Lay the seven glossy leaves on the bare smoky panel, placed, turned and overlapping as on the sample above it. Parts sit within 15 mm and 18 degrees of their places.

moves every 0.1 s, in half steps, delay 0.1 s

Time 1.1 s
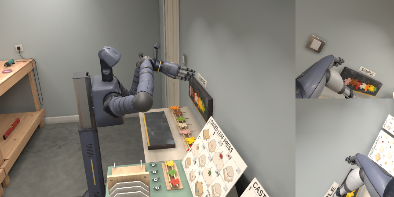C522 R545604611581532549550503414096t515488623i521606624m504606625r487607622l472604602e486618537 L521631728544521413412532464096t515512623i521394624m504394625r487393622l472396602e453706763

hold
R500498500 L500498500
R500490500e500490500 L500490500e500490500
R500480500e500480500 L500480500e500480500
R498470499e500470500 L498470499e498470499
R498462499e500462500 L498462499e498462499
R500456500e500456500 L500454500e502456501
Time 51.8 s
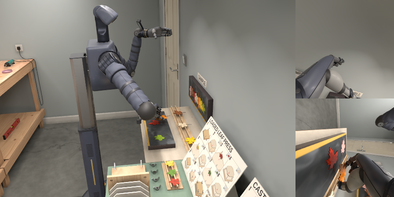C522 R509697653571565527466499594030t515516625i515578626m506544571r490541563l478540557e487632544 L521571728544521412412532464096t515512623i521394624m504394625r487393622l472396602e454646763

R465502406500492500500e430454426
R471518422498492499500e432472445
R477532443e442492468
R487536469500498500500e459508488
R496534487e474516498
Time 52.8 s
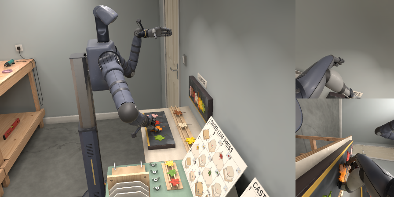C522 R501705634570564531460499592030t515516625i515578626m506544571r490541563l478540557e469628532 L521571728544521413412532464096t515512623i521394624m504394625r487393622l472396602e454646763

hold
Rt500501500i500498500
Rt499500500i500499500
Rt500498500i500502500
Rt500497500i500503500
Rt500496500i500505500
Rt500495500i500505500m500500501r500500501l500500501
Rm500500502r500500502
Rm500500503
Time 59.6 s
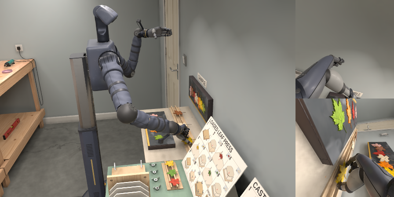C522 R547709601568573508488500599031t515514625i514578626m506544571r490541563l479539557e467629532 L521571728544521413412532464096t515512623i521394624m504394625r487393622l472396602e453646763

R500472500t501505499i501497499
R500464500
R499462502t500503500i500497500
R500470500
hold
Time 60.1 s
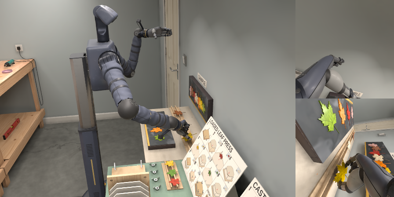C522 R547701601568573508488500599029t516516624i515577625m506544571r490541563l478539556e469622529 L521571728544521413412532464096t515512623i521394624m504394625r487393622l472396602e453646763

hold
hold
R478496511501500503500
R457494523500502504500e512466490
R458494521500502504500e502478492
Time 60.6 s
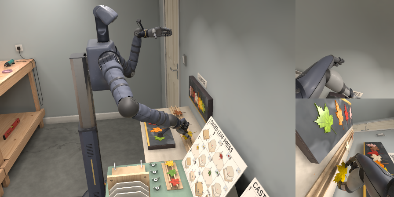C522 R546699602568573509488499599029t515516624i515577625m506544571r490541563l478539556e470619528 L521571728544521413412532464096t515512623i521394624m504394625r487393622l472396602e453646763

R467494517501502503500e482504495
R471498512501502503500
R474496511501502503500
R476496512
R475498514498502504500
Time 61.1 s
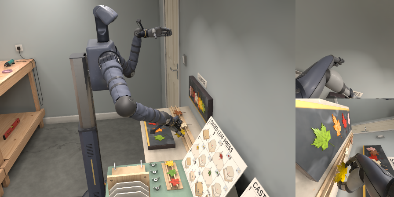C522 R535698607565575508490499599029t515516624i515577625m506544571r490541563l478539556e465620527 L521571728544521413412532464096t515512623i521394624m504394625r487393622l472396602e453646763

R469496516500502504500
R446494526499502506500
R420490538500504509500
R409490541500506509500
R414494541498504508500
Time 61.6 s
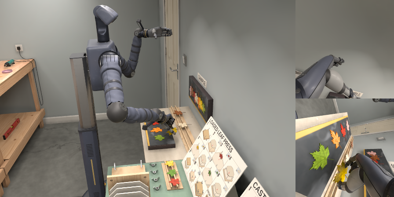C522 R520696614561579506493498600029t515516624i515577625m506544571r490541563l478539556e450628528 L521571728544521412412532464096t515512623i521394624m504394625r487393622l472396602e453646763

R431510534499504506500e428550526
R451526524500502504500e431550534
R473534513e448540532
R488532505e469528525
R495522502
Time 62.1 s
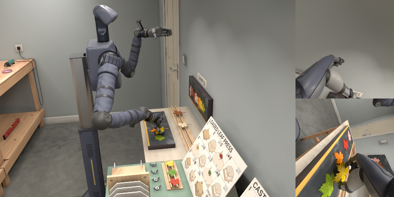C522 R506701621558582504495499600029t515516624i515577625m506544571r490541563l478539556e435640535 L521571728544521413412532464096t515512623i521394624m504394625r487393622l472396602e453646763

hold
hold
hold
Rt499502500i500499500
Rt500499500i500499500
Rt500498500i500502500
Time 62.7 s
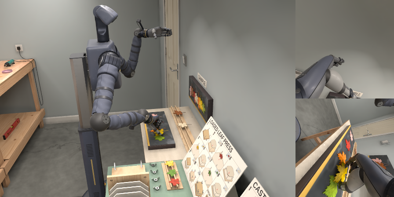C522 R506703621558582504495499600029t515516624i515577625m506544571r490541563l478539556e434640536 L521571728544521413412532464096t515512623i521394624m504394625r487393622l472396602e453646763

Rt500497500i500503500
Rt500496500i500505500
Rt500495500i500505500m500500501r500500501l500500501
Ri500504500m500500502r500500502l500500502
Rt500498500m500500503
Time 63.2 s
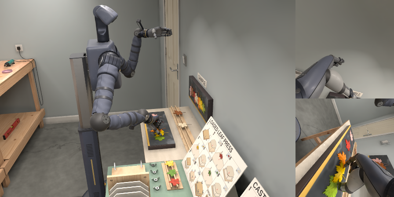C522 R506703621558582504495499600037t515511624i515583625m506544571r490541563l478539557e434640536 L521571728544521413412532464096t515512623i521394624m504394625r487393622l472396602e453646763

Rr500500502l500500502
Rl501500501
Rm500500501r500499501
R500498500
R500492500
R500482500
R505468503
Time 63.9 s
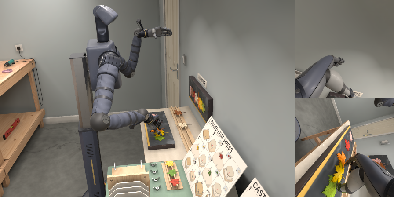C522 R506701621558582504495499600039t515509624i515584625m506543574r490540566l479539559e434640535 L521571728544521413412532464096t515512623i521394624m504394625r487393622l472396602e453646763

R515458510499500497500
R534466526502496492500e526518511
R558486545503492486500e544538527
R573500555503492481500e552550543
R576506557503492481500
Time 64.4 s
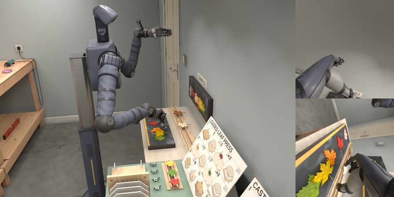C522 R516695628564577507491498600039t515509624i515584625m506543574r490540566l479539559e440644538 L520571728544521413412532464096t515512623i521394624m504394625r487393622l472396602e453646763

R574506558503490481500
R574506558503490481500
R572506557503490481500e563526544
R571504555503490481500e565518540
R563504548502492483500e556512536
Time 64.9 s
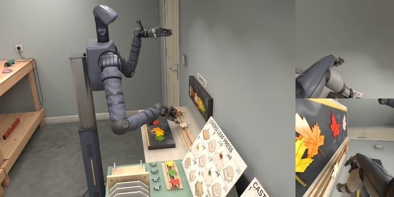C522 R539696646576563515481499598039t515509624i515584625m506543574r490540566l479539559e459656554 L521571728544521413412532464096t515512623i521394624m504394625r487393622l472396602e453646763

R547504535502494487500
R527502521502496492500
R512500508
hold
hold
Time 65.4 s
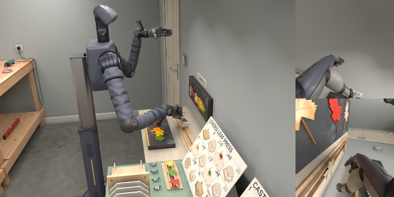C522 R546696652580557518478499598039t515509624i515584625m506543574r490540566l479539559e465657558 L521571728544521413412532464096t515512623i521394624m504394625r487393622l472396602e453646763

hold
R501522503498498508500t500501500i500498500
R503542504496496516500t500503500i500497500m500500498r500500499l500500499
R504542500494496520500t500501500i500499500m499500500r500501500l500500501
R503534499494498520500t500503500i500497500m500500499r500500499l500500499
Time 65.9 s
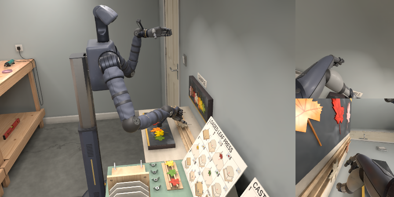C522 R546702652575564519477499597037t515511624i515582625m506544573r490540565l479539559e468656559 L521571728544521413412532464096t515512623i521394624m504394625r487393622l472396602e453646763

R500524500498500513500i500499500m500500501r500500501l500500501e521494504
R500516500i500497500m501500500r499500500l500500499
R498508499i500499500m500500501r500500501l500500501
R496504500500502500500i501500500
R493500501500504500500i500501500
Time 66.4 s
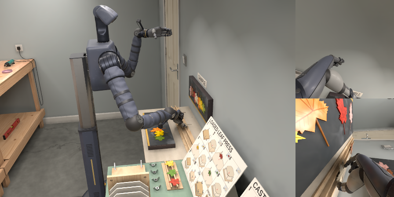C522 R546708652570569518477499597034t515513624i515580625m506543574r490540566l479539559e473655560 L521571728544521413412532464096t515512623i521394624m504394625r487393622l472396602e454646763

R490500502500506500500
R487500500500508500500
R484500501500510500500
R484502501500510500500t503501500
R487500500500510500500t501500500
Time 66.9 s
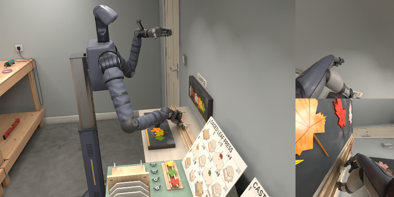C522 R542708652571569512484499599034t515513624i515580625m506543574r490540566l479539560e464660563 L521571728544521413412532464096t515512623i521394624m504394625r487393622l472396602e454646763

R496500500
R504502500
R507502499
R504506500
R502508501
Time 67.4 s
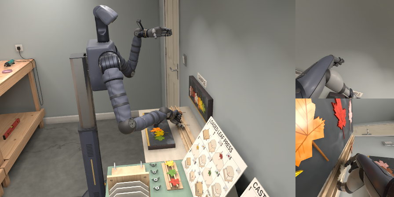C522 R543708652571569510487499599034t515513624i515580625m506543574r490540566l479539560e462661564 L521571728544521413412532464096t515512623i521394624m504394625r487393622l472396602e454646763

R499506502
hold
hold
hold
Rt500505500i500495500
hold
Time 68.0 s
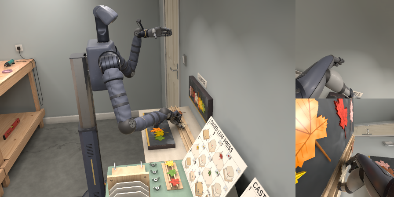C522 R543709652571569510487499599033t515514624i515580625m506543574r490540566l479539560e462661564 L521571728544521413412532464096t515512623i521394624m504394625r487393622l472396602e454646763

hold
Rt500501500i501498500
Rt500502500i501497500m500500498r500500498l500500499
Rm500500497l500500498
Rt500503500i500496500r500500497
Rm500500498r500501498l501500498
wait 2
R501496498
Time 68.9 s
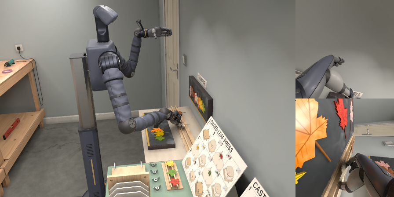C522 R543709652571569510487499599029t515516625i515577626m506544571r490541563l479539557e462661564 L521571728544521413412532464096t515512623i521394624m504394625r487393622l472396602e453646763

R501488498
R500480500
R499472502t501504499i501496499m500500499e503496495
R500466500e504494493
R500462500e503496495
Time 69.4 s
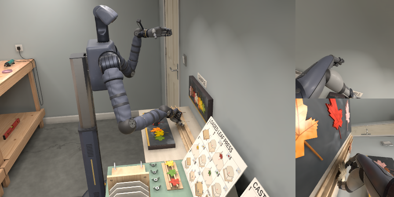C522 R543704652571569510487499599027t515517624i515575625m506544570r490541563l479539557e463661564 L521571728544521413412532464096t515512623i521394624m504394625r487393622l472396602e454646763

R500470500e502498496
Re501498498
hold
R500500500
hold
R496496498504498500500
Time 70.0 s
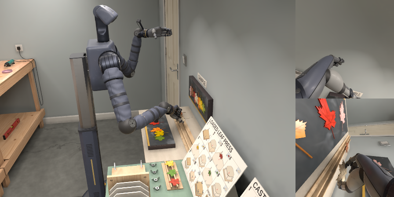C522 R543700652571569510487499599027t516517624i515575625m506544570r490541563l479539557e463660563 L521571728544521413412532464096t515512623i521394624m504394625r487393622l472396602e453646763

R490490497511492501500
R485484494518486500500
R483480494524480501500
R483480494524480501500
R488486492520486501500
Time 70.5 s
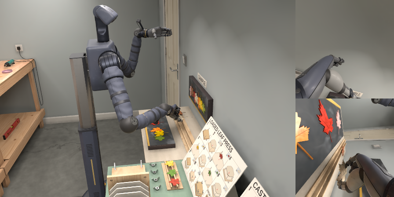C522 R539696652568567529475484596027t516517624i515575625m506544570r490541563l479539557e470649550 L521571728544521413412532464096t515512623i521394624m504394625r487393622l472396602e453646763

R490492493515492501500e529458470
R490492493513492502500e506482483
R481486497517488502500e477506493
R471480496524486501500e443530502
R462478491526488502500
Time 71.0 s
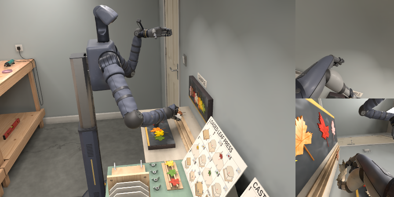C522 R536693650564563543467471590027t516517624i515575625m506544570r490541563l479539557e472644546 L521571728544521412412532464096t515512623i521394624m504394625r487393622l472396602e453646763

R458482490519494503500
R455488495507502504500
R452498498494510504500
R456502502488514505500
R465500502488514505500
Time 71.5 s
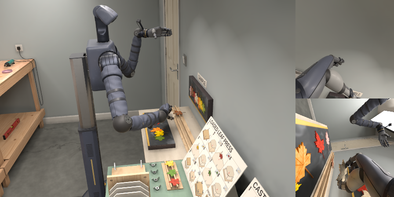C522 R523689649562561549468462587027t516517624i515575625m506544570r490541563l479539557e461643540 L521571728544521412412532464096t515512623i521394624m504394625r487393622l472396602e453646763

R472500501491512504500
R475500501491512504500e579438487
R471504496487514507500e575444498
R462512491480520508500
R454518494476522508500
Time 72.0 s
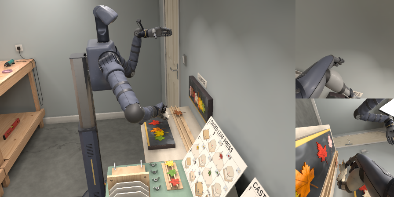C522 R516690649565567536480469593027t516517624i515575625m506544570r490541563l479539557e477631537 L521571728544521413412532464096t515512623i521394624m504394625r487393622l472396602e453646763

R453520496475522510500
R461524498475522510500
R469530500476520508500
R477532502478516507500
R483530502484512505500
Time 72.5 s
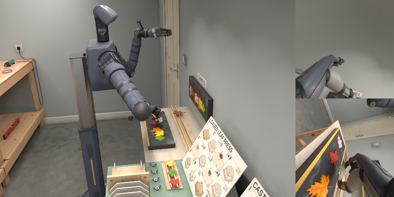C522 R505696646563577506502490599027t516517624i515575625m506544570r490541563l479539557e484634544 L521571728544521413412532464096t515512623i521394624m504394625r487393622l472396602e453646763

R490524502489508503500
R494520499495504502500
R496516498
hold
hold
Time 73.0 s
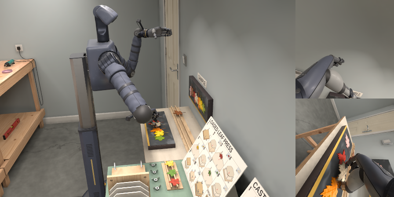C522 R502703646561579495509499600027t516517624i515575625m506544570r490541563l479539557e484639549 L521571728544521413412532464096t515512623i521394624m504394625r487393622l472396602e453646763

R502500501
hold
Rt501502500i500499500
Rt500501500i500499500
Rt500499500i500501500
Rt500497500i500503500
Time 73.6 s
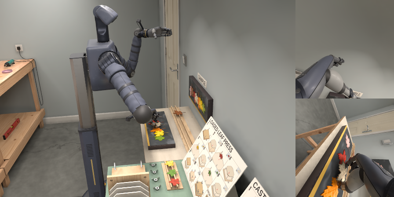C522 R502703646561579495509499600028t516517624i515576625m506544570r490541563l479539557e484639549 L521571728544521413412532464096t515512623i521394624m504394625r487393622l472396602e453646763

Rt500496500i500504500
Rt500494500i500506500m500500501r500500501l500500501
Rm500500503r500500502
Rl500500502
Rm500500503r500500502
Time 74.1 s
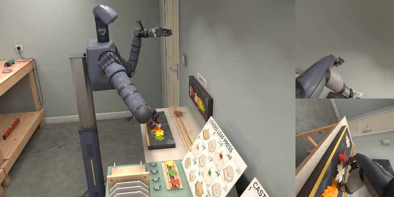C522 R502703646561579495509499600038t516510624i515582625m506543573r491541565l479539559e484639549 L521571728544521413412532464096t515512623i521394624m504394625r487393622l472396602e453646763

Rt499500500i500501500
Rl500500501
hold
R500492500e508494502
R500478500
R505468507
R516460522499500497500
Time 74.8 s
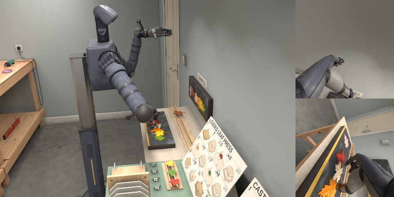C522 R502700646561579495509499600038t515510624i515583625m506543574r491541566l479539560e486638549 L521571728544521413412532464096t515512623i521394624m504394625r487393622l472396602e453646763

R532464543501496494500
R549484566500494491500
R560500580499494488500e547518571
R564504585499494488500e547514576
R564504585501492489500e541508573
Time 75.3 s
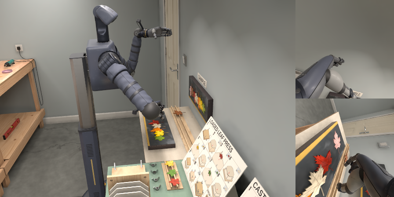C522 R516695664568573498504499600038t515510624i515583625m506543574r491541566l479539560e497641564 L521571728544521413412532464096t515512623i521394624m504394625r487393622l472396602e453646763

R563504582501492489500
R563502582501492489500
R563502582501492489500
R562504581501492489500
R562504581501492489500e521496576
